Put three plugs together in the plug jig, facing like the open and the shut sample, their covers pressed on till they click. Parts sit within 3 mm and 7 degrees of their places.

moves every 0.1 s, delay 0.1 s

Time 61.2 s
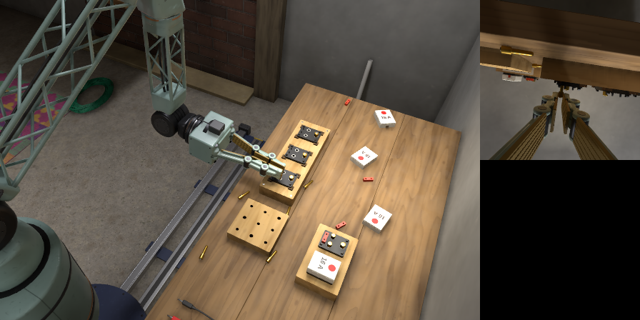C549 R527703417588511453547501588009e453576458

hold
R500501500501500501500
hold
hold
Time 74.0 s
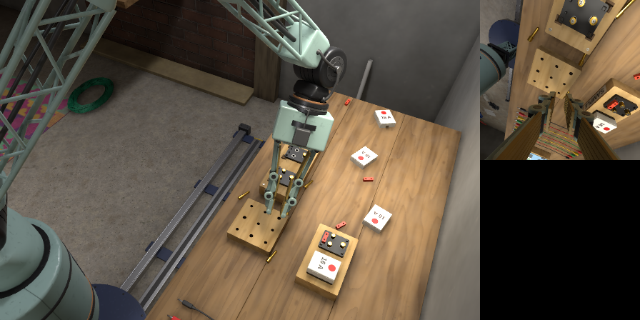C549 R525695379476588460596515474021e461539383

R491508466520519487500
R490512465518520484500
R490517467516520483500
R490519472512516485500
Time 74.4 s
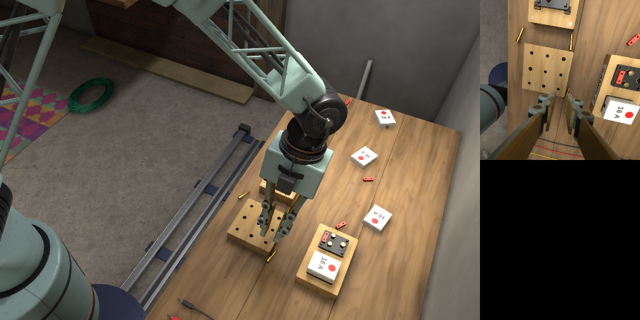C549 R521700364488599492586507450021e450529361

R492521479508512488500
R496519489504507493500
R498513496501503497500
R499507500499500499500
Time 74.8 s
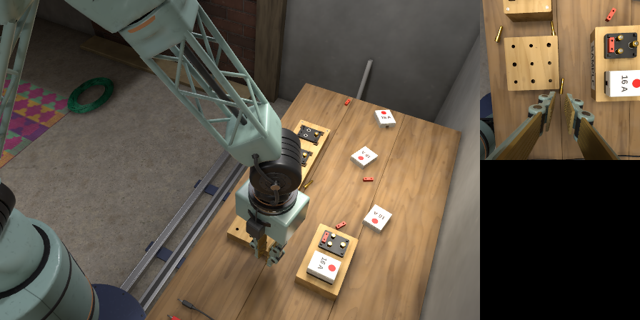C549 R518708357502600504578501437021e448527354

hold
hold
hold
R501501500
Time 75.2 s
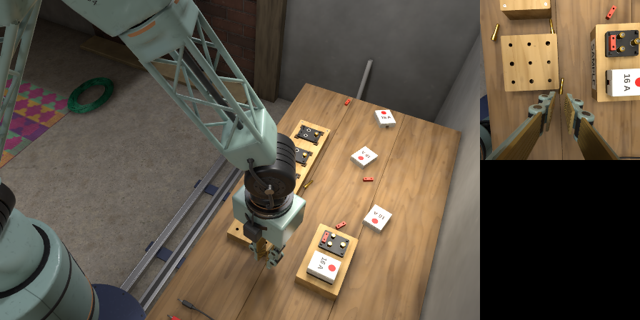C549 R518709357503600504578500438021e448527354

R501502501
R500506501
R500509500
R500512500
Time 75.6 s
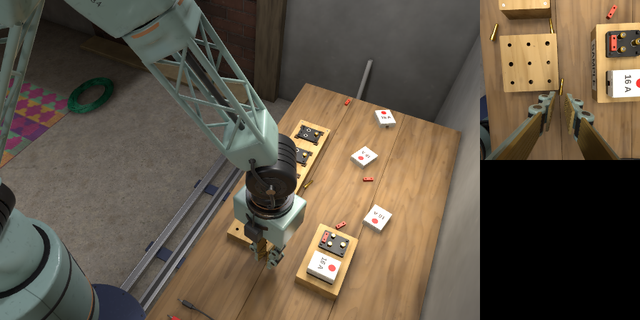C549 R518710357503600503578500438021e449528355

R499512500
R499511500500501500500
R500508500
hold
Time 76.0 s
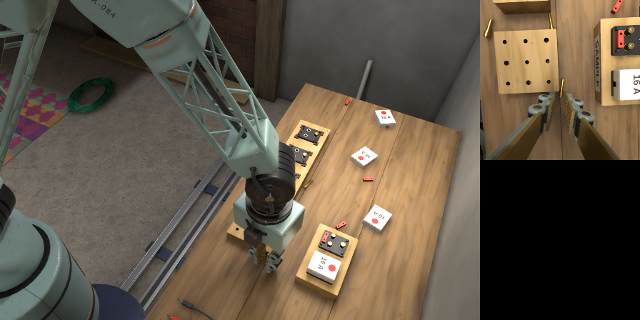C549 R518715357503600503578500437021e454531355

hold
R500500500500500500479
hold
hold
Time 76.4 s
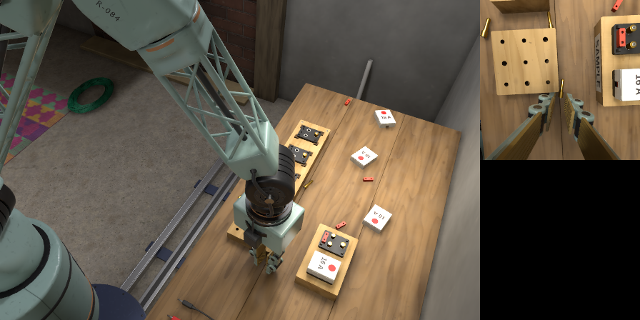C549 R518716357503600503578500437015e454531355

hold
hold
hold
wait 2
R500493500
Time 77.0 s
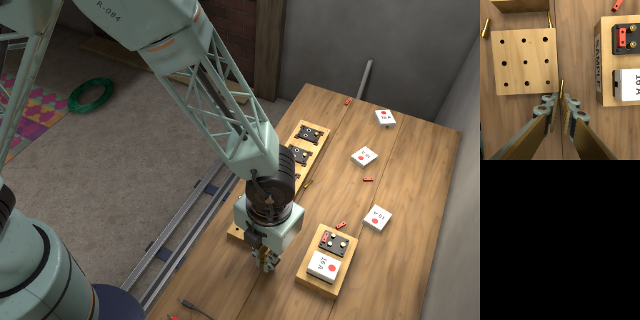C549 R518716357503600503578500437009e454531355

R500484500500499500500
R501470503499498501500
R504460508498495504500
R508456522493488510500
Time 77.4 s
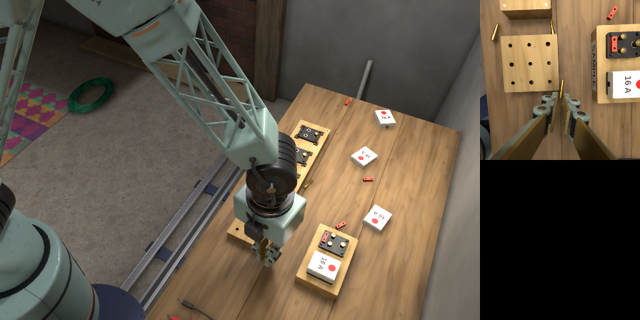C549 R518707358502600503579500439009e449528355

R513460534488481516500
R516471540484479517500
R514480539483479515500
R513487539483479513500
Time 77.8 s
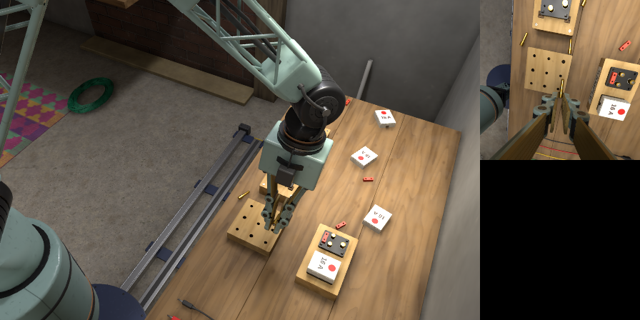C549 R524690373482596480593510465009e452531373

R512490539482480510500
R511494539481480508500
R509495539480479505500
R509497539479478503500
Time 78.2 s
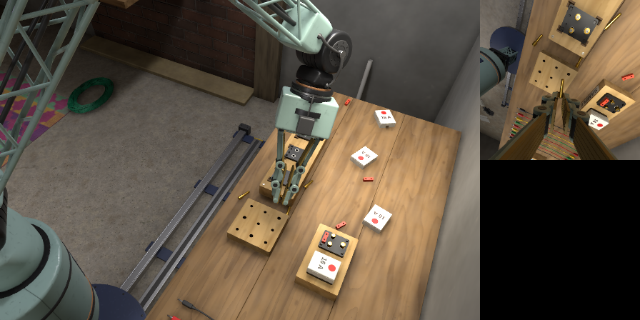C549 R529686390482585450598515490009e459541396

R508498539479477501500
R508500540479476498500
R507502540478475495500
R507503541478473492500
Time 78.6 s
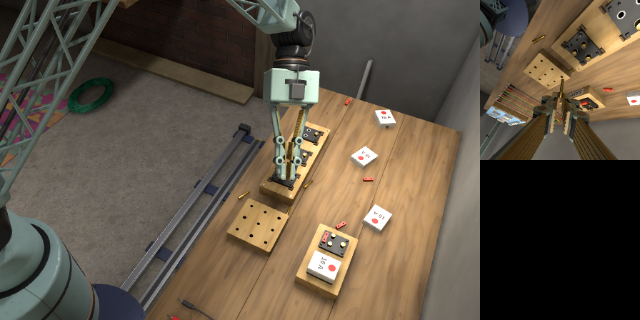C549 R532685404500568427598516515009e459548414

R507505542479470489500
R506506542481468487500
R506508542483467485500
R506511539487467484500
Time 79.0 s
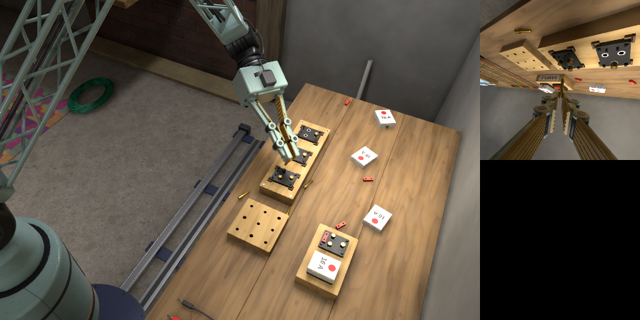C549 R535688423549537421583509555009e448558443

R506513535490468484500
R505516529494471486500
R505518524496476489500
R503517517498484492500
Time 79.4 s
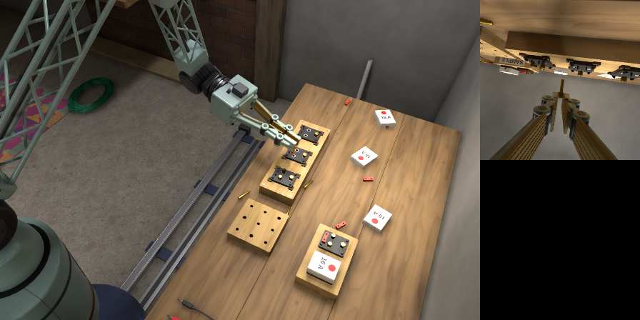C549 R537692435580517443557502582009e445565453

R502515509499491496500
R501510504500496499500
hold
hold
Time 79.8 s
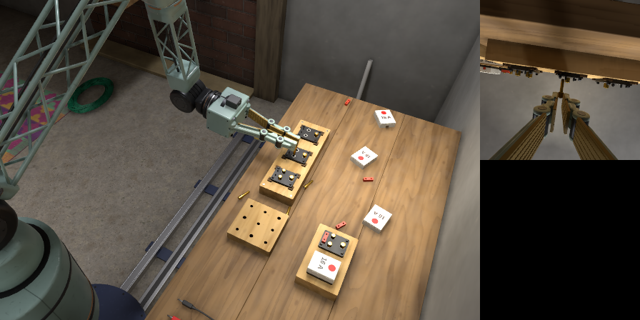C549 R538698439588511453547500588009e448573459

hold
hold
R499501499
R499503499
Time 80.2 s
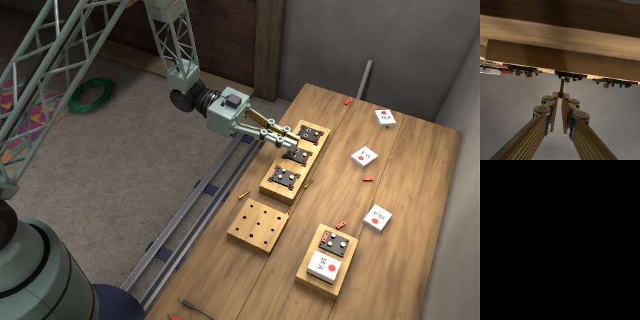C549 R538698439588512453547500588009e448572458

R500506500
R500509500
R500512500
R500512500
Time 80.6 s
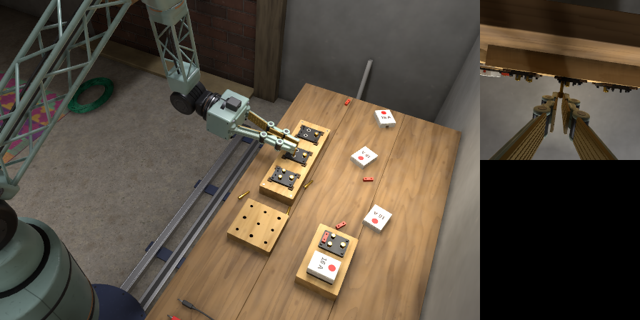C549 R537701439588512453547500588009e449574459

R500510500
R500507500
R500504500
hold
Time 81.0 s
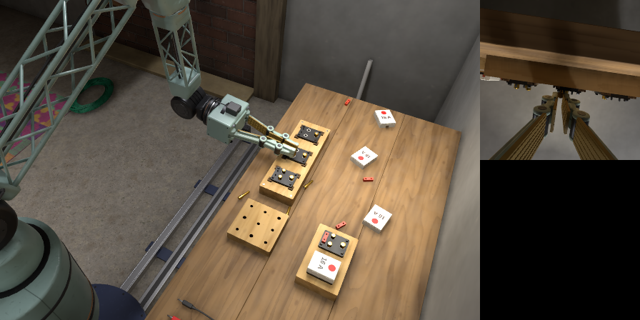C549 R538705439588512453547500588009e450579462

hold
R500500500500500500510
R500500500500500500505
hold
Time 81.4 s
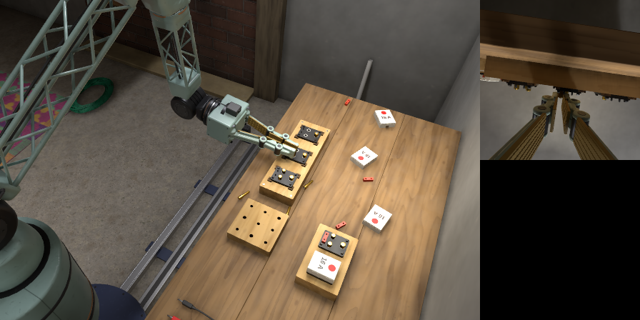C549 R537705439588512453547500588019e450578462

hold
hold
hold
R500499500
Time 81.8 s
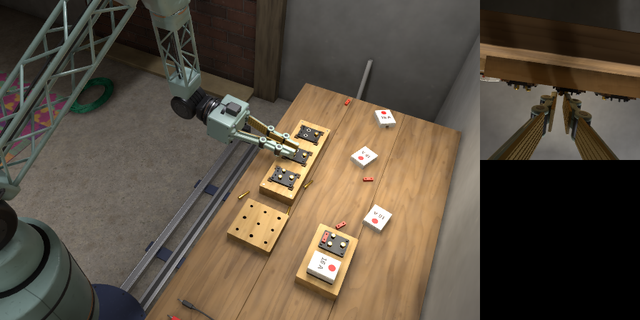C549 R537705439588512453547500588014e450578462

R500494500500501500500
R499488499501503501500
R495485496503510504500
R490486493506517507503
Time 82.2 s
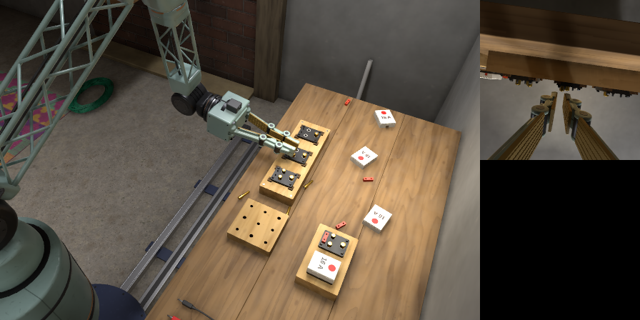C549 R537700438584515448553500585014e448574459

R487489491509524510500
R485490489512528512500
R484492488516530512500
R483493485519532511500
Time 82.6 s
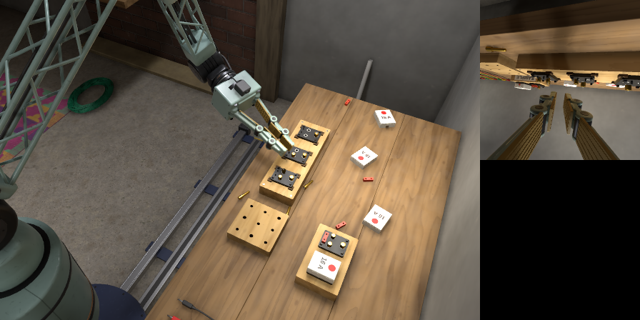C549 R530696433556536425581498559017e445563451

R483495483522532511500
R482497481524532509500
R481497480526532506500
R481499479527532504500
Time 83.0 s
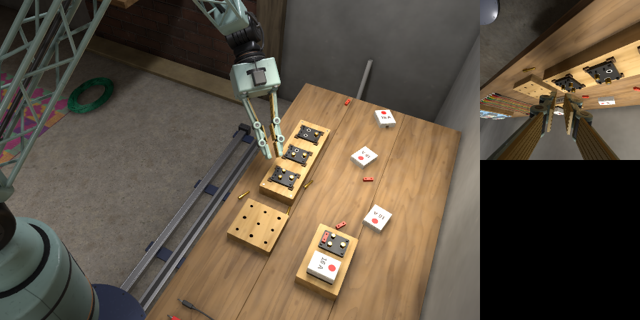C549 R523695426515566427599496516017e450553433

R479500477528532502500
R478502476529531499500
R477504476529531495500
R475507475528531492500
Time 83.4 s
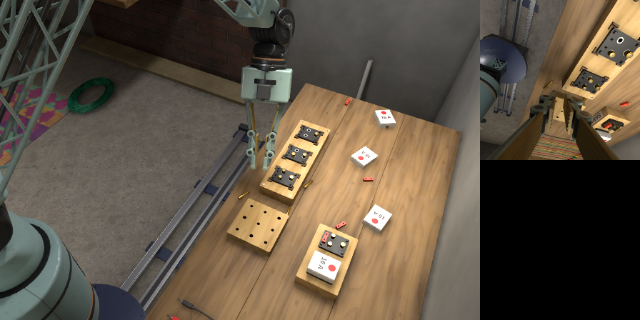C549 R513696416491590458595496470017e449538407

R475511476527530490500
R475515477525528488500
R478518481520524489500
R483522485514519491500
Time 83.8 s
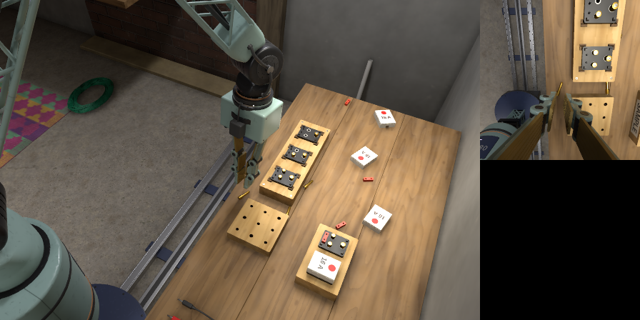C549 R504701407495600491578498437017e440527388

R490521490509513494500
R494516495504506497500
R498509499501502499500
R499504500
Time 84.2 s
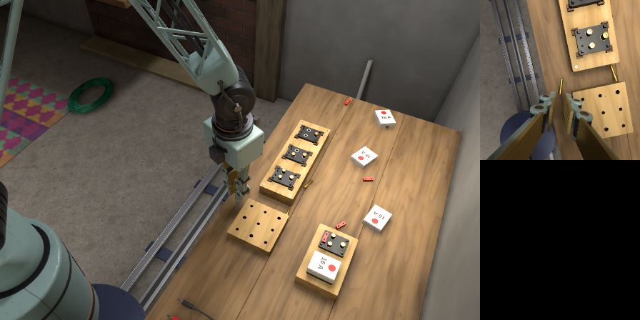C549 R500709404503600503567500425017e439524381

hold
hold
R500501500
R500508500
R500514501
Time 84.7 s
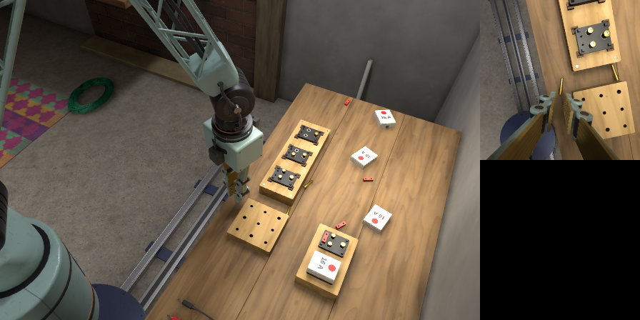C549 R500710404503600503567500425017e440525381

R500516501
R499512500
R500507499
hold
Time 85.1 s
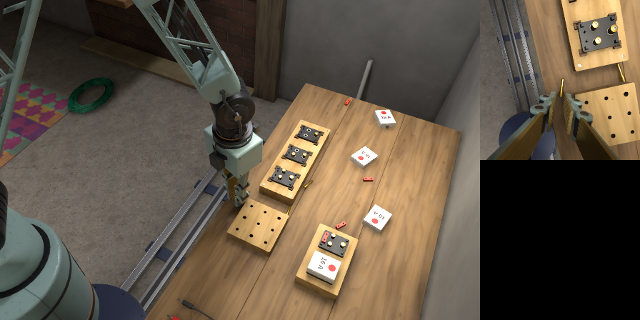C549 R500715404503600503567500425017e444528383

hold
R500500500500499500483
hold
R500500500500500500500
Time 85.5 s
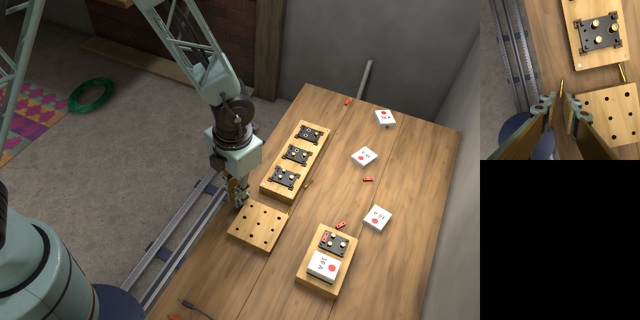C549 R500716404503600503567500426014e444528383

hold
hold
hold
R500492501
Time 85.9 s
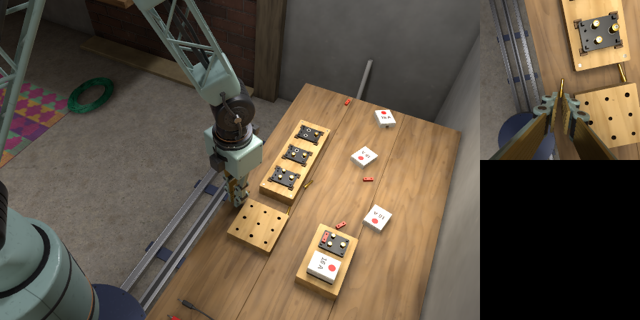C549 R500716404503600503567500426009e444528383

R502483502499498501500
R506470506496493504500
R513462511492487507500
R520461518486479511500
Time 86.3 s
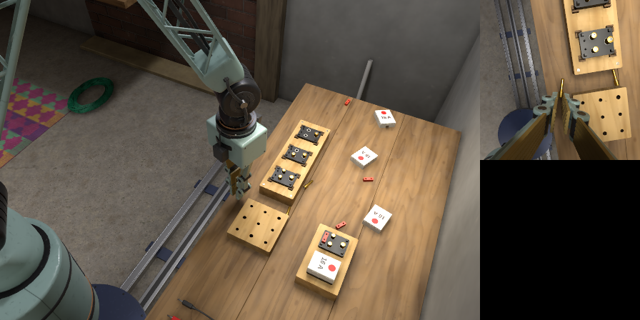C549 R502707406500600500572500431009e440525382

R526466523481473513500
R528476526476471512500
R527482527474470509500
R526488527473469506500
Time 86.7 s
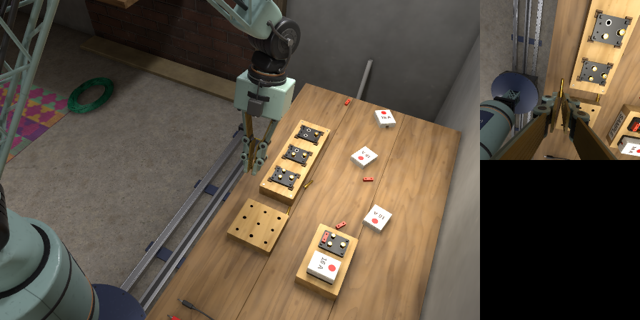C549 R512693415489595470593500464009e444531396

R525491527472469504500
R524495527471468500500
R522497526472468497500
R521500525473467493500
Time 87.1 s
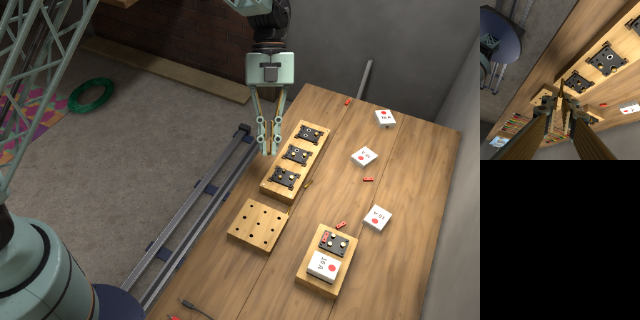C549 R524689428509572432599500514009e449549428

R521502524474467491500
R520504523476467488500
R520505522478467487500
R519507520481468486500
